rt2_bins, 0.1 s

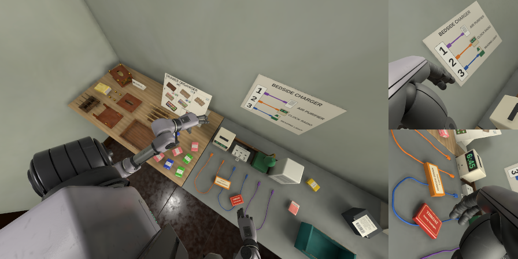R 306 -268 123, 39 -14 -91, 44 89 5, 76, tips 15 2 124, 25 92 125, 5 92 125, -11 40 67, -27 38 60. L 408 267 364, 43 -9 -90, -88 19 -44, 96, tips 15 12 123, 26 -105 124, 5 -106 125, -11 -40 66, -27 -37 60. Base. Camera 198 46 1011, 26 31 -91, 77 -64 0

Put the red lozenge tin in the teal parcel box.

0 128 128 128 128 128 128 53 128 128 128 128 128 128 128 128 128 128 128 128 128 128 128 128 128 128 128 128 128 0 128 128 128 128 128 128 128 128 128 128 128 128 128 128 128 126 131 131
